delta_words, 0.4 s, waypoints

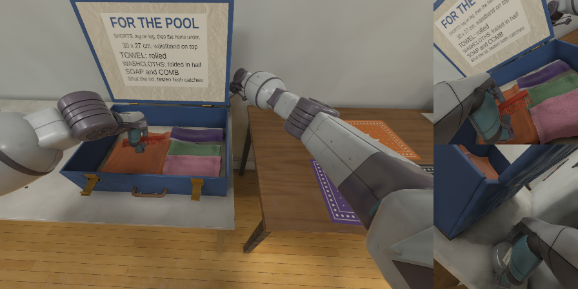R 11 609 802, -6 98 19, -100 -4 -8, 75, tips 21 10 154, 30 106 155, 6 106 155. L -267 436 395, 0 100 3, 14 3 -99, 17, tips 24 -32 133, 26 -83 135, 9 -56 81. Base. Head -17 49. Camera 633, 0 75 66, 100 0 0

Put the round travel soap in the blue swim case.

R close 22t501521498i500483499m500489499 L right 0 close 4t500499499i500504499m500500500 B500500500
